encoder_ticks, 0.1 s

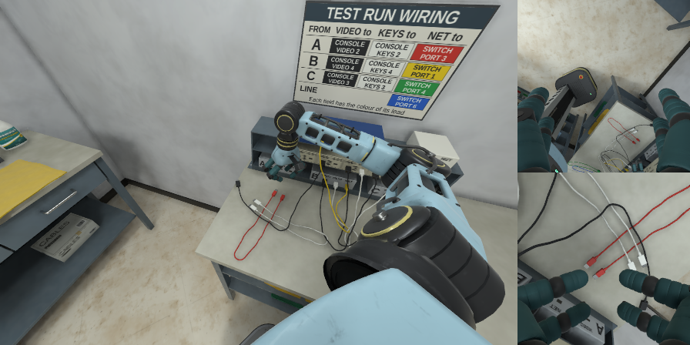R joints 24 71 -21 108 76 -101 -49, 416 -392 177, -3 1 -100, 28 96 0, 26, tips 19 -21 109, 19 21 109, -19 21 109, -19 -21 109. L joints 148 17 -146 41 -33 115 -17, 500 276 574, 0 0 -100, 90 -43 0, 112, tips 19 66 131, 19 -66 131, -19 -66 131, -19 66 131. Torso joints 765. Base. Head -38 45. Camera 118 -52 647, 56 -44 -71, -62 -79 0
2325,2857,1814,3279,2917,897,1489,26,19,-21,109,19,21,109,-19,21,109,-19,-21,109,3731,2240,389,2509,1667,3354,1855,112,19,66,131,19,-66,131,-19,-66,131,-19,66,131,765,0,0,2048,1615,2559

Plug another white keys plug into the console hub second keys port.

2358,2751,1711,3259,2813,920,1333,26,19,-21,109,19,21,109,-19,21,109,-19,-21,109,3730,2240,389,2508,1668,3354,1855,112,19,66,131,19,-66,131,-19,-66,131,-19,66,131,765,0,0,2048,1616,2559
